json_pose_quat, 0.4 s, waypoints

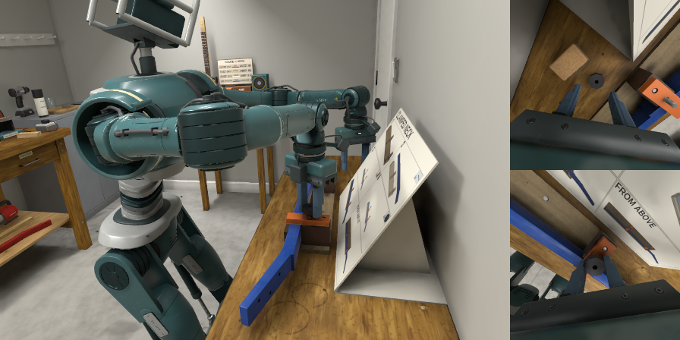R 421 -128 975, -1 0 -100, 75 -66 0, 32. L 546 213 952, 1 -1 -100, -95 -31 0, 52. Base. Camera 445 -836 1338, -19 92 -35, 98 17 -7
{"right": {"position": [0.421, -0.128, 0.975], "rotation": [0.000, 0.911, 0.411, -0.004], "gripper": 0.032}, "left": {"position": [0.546, 0.213, 0.952], "rotation": [0.002, 0.809, -0.588, 0.007], "gripper": 0.052}, "base": [0.000, 0.000, 0.000]}

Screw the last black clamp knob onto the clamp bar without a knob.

{"right": {"position": [0.423, -0.127, 0.971], "rotation": [0.000, 0.911, 0.411, -0.002], "gripper": 0.000}, "left": {"position": [0.542, 0.207, 0.914], "rotation": [0.004, 0.784, -0.621, 0.003], "gripper": 0.057}, "base": [0.000, 0.000, -0.001]}
